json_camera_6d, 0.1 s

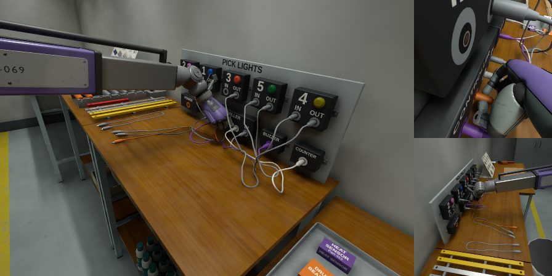R 71 -46 834, 25 60 76, 61 51 -61, 0, tips 16 36 105, 19 60 104, 7 33 70, -8 28 65, -17 31 57. Base. Camera 390, 6 -89 -46
{"arm": {"position": [0.071, -0.046, 0.834], "rotation": [0.755, -0.611, 0.239, 0.608, 0.514, -0.606], "gripper": 0.000, "thumb": [0.016, 0.036, 0.105], "index": [0.019, 0.060, 0.104], "middle": [0.007, 0.033, 0.070], "ring": [-0.008, 0.028, 0.065], "little": [-0.017, 0.031, 0.057]}, "base": [0.000, 0.000, 0.000]}

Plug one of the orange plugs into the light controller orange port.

{"arm": {"position": [0.071, -0.046, 0.835], "rotation": [0.755, -0.611, 0.239, 0.608, 0.514, -0.605], "gripper": 0.005, "thumb": [0.016, 0.029, 0.104], "index": [0.017, 0.066, 0.105], "middle": [0.007, 0.033, 0.074], "ring": [-0.008, 0.029, 0.070], "little": [-0.017, 0.031, 0.061]}, "base": [0.000, 0.000, 0.000]}
